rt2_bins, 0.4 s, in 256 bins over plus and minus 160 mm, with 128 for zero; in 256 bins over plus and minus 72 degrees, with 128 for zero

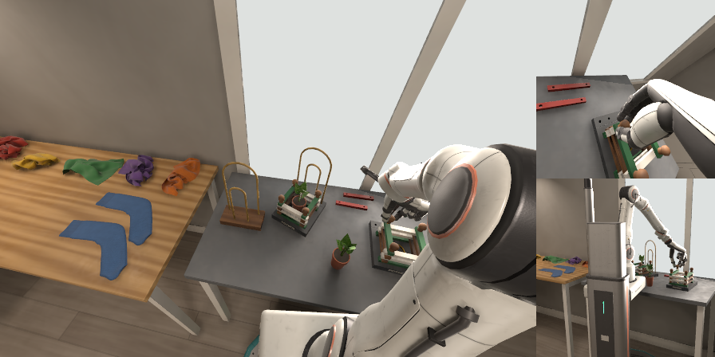R 497 -266 148, -1 0 -100, 50 -87 0, 15, tips 22 47 176, 34 79 177, 9 87 178, -14 61 79, -31 60 72. Base. Camera 22 159 792, 71 3 -70, 4 -100 0

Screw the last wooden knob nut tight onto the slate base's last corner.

0 128 128 142 128 128 128 255 128 128 128 128 128 128 128 128 128 128 128 128 128 128 128 128 128 128
